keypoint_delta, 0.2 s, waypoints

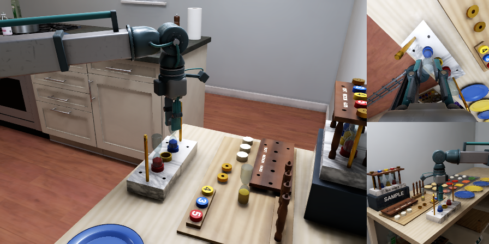R -24 364 758, 1 100 0, 49 0 -87, 25. Base. Camera 488, 1 43 90, 100 -1 0

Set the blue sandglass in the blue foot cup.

R500501500494500511506500489
